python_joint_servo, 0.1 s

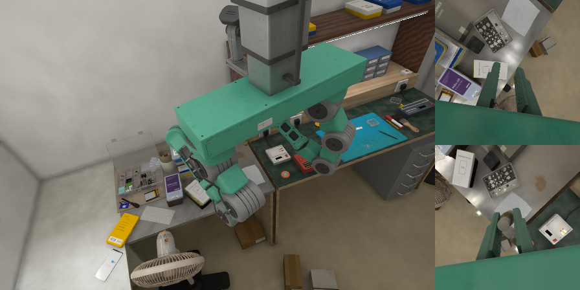R joints -25 -30 25 134 139 135 113, 305 -57 319, 30 30 -91, 71 -71 0, 20. L joints 8 -52 67 106 130 164 27, 301 189 316, 5 -37 -93, -99 -14 0, 26. Torso joints 426. Base. Camera -550 434 1252, 67 -26 -69, -49 -86 -14
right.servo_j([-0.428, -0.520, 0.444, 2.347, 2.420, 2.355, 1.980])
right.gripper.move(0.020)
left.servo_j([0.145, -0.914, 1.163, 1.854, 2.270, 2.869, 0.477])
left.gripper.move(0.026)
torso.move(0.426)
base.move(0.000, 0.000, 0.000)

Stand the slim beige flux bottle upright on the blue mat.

right.servo_j([-0.431, -0.516, 0.444, 2.344, 2.420, 2.355, 1.982])
right.gripper.move(0.018)
left.servo_j([0.148, -0.914, 1.169, 1.848, 2.269, 2.870, 0.473])
base.move(-0.008, -0.020, 0.005)
